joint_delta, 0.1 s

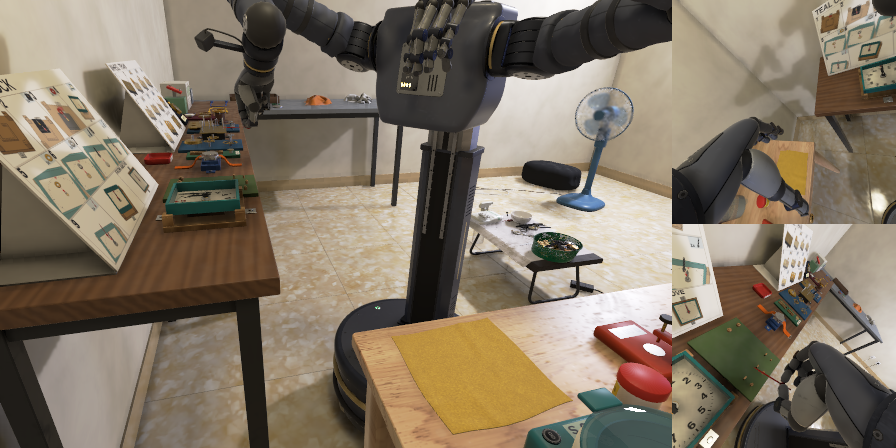R joints 118 27 -123 100 -70 106 -4, 466 -215 1012, 0 0 -100, -42 -91 0, 0, tips 17 35 106, 19 53 108, 6 43 68, -10 41 61, -21 39 55. L joints 105 52 -67 134 84 -103 79, 407 164 1152, 0 0 -100, -100 0 0, 96, tips 15 12 123, 21 -106 124, 4 -106 125, -13 -107 122, -28 -104 102. Torso joints 680. Base. Camera 1003 465 1166, -71 -58 -40, -64 77 2

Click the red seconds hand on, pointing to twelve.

R501500500502501500503501t500502499i501498498m500500500r500500500l500500500 L500503502504501500501500 B511500478
